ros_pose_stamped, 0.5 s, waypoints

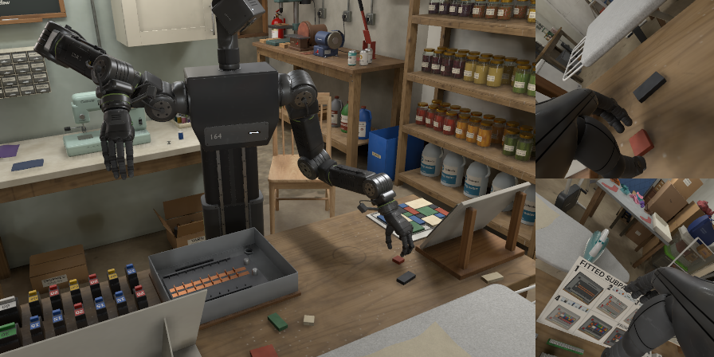R 490 -288 461, 0 0 -100, 100 0 0, 81, tips 13 -10 103, 18 89 104, 3 90 105, -11 90 102, -24 88 86. L 351 437 41, 0 0 -100, -89 -45 0, 38, tips 12 -14 104, 20 -64 105, 5 -64 105, -8 -34 56, -18 -33 50. Base. Camera 1478 -191 837, -90 19 -41, 22 98 -3
right_pose: {position: {x: 0.4902, y: -0.2876, z: 0.4609}, orientation: {x: -0.707, y: -0.707, z: 0.000, w: 0.001}}
right_gripper: {position: 0.0806}
right_thumb: {thumb_x: 0.0126, thumb_y: -0.0104, thumb_z: 0.1033}
right_index: {index_x: 0.0177, index_y: 0.0890, index_z: 0.1043}
right_middle: {middle_x: 0.0033, middle_y: 0.0896, middle_z: 0.1053}
right_ring: {ring_x: -0.0105, ring_y: 0.0899, ring_z: 0.1022}
right_little: {little_x: -0.0237, little_y: 0.0878, little_z: 0.0858}
left_pose: {position: {x: 0.3505, y: 0.4365, z: 0.0409}, orientation: {x: -0.851, y: 0.526, z: -0.001, w: 0.002}}
left_gripper: {position: 0.0376}
left_thumb: {thumb_x: 0.0125, thumb_y: -0.0142, thumb_z: 0.1044}
left_index: {index_x: 0.0201, index_y: -0.0644, index_z: 0.1052}
left_middle: {middle_x: 0.0053, middle_y: -0.0644, middle_z: 0.1051}
left_ring: {ring_x: -0.0080, ring_y: -0.0337, ring_z: 0.0557}
left_little: {little_x: -0.0182, little_y: -0.0328, little_z: 0.0505}
base: {forward: 0.0000, left: 0.0000, turn_left: 0.000}

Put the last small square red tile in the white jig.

right_pose: {position: {x: 0.4902, y: -0.2873, z: 0.4611}, orientation: {x: -0.707, y: -0.707, z: 0.000, w: 0.001}}
left_pose: {position: {x: 0.3561, y: 0.4416, z: 0.0230}, orientation: {x: -0.841, y: 0.541, z: 0.004, w: 0.002}}
left_gripper: {position: 0.0391}
left_thumb: {thumb_x: 0.0126, thumb_y: -0.0141, thumb_z: 0.1043}
left_index: {index_x: 0.0201, index_y: -0.0651, index_z: 0.1054}
left_middle: {middle_x: 0.0053, middle_y: -0.0652, middle_z: 0.1054}
left_ring: {ring_x: -0.0081, ring_y: -0.0338, ring_z: 0.0551}
left_little: {little_x: -0.0179, little_y: -0.0329, little_z: 0.0501}
base: {forward: 0.0001, left: -0.0003, turn_left: 0.000}
